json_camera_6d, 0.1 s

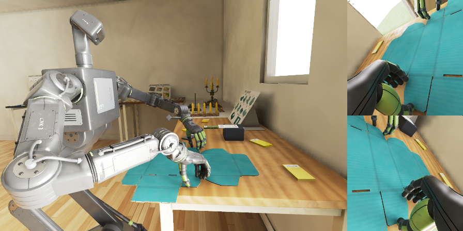R 67 226 640, 15 95 27, 72 -29 63, 44, tips 8 18 123, 21 78 126, 4 78 125, -12 79 122, -27 80 109. L 112 165 954, 13 99 6, -53 2 85, 47, tips 9 -16 124, 21 -78 126, 4 -78 125, -12 -78 122, -27 -80 109. Base. Camera 360, -4 -98 -18
{"right": {"position": [0.067, 0.226, 0.640], "rotation": [-0.682, -0.101, 0.724, 0.716, -0.291, 0.634], "gripper": 0.044, "thumb": [0.008, 0.018, 0.123], "index": [0.021, 0.078, 0.126], "middle": [0.004, 0.078, 0.125], "ring": [-0.012, 0.079, 0.122], "little": [-0.027, 0.080, 0.109]}, "left": {"position": [0.112, 0.165, 0.954], "rotation": [-0.840, 0.143, -0.524, -0.527, 0.019, 0.850], "gripper": 0.047, "thumb": [0.009, -0.016, 0.124], "index": [0.021, -0.078, 0.126], "middle": [0.004, -0.078, 0.125], "ring": [-0.012, -0.078, 0.122], "little": [-0.027, -0.080, 0.109]}, "base": [0.000, 0.000, 0.000]}

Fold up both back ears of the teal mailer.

{"right": {"position": [0.067, 0.222, 0.645], "rotation": [-0.683, -0.108, 0.723, 0.717, -0.293, 0.633], "gripper": 0.045, "thumb": [0.017, 0.018, 0.124], "index": [0.021, 0.078, 0.126], "middle": [0.004, 0.078, 0.125], "ring": [-0.012, 0.079, 0.122], "little": [-0.027, 0.080, 0.109]}, "left": {"position": [0.110, 0.163, 0.949], "rotation": [-0.840, 0.136, -0.525, -0.527, 0.023, 0.850], "gripper": 0.034, "thumb": [0.017, -0.018, 0.125], "index": [0.021, -0.078, 0.126], "middle": [0.004, -0.078, 0.125], "ring": [-0.012, -0.079, 0.122], "little": [-0.027, -0.080, 0.109]}, "base": [0.000, 0.000, 0.000]}
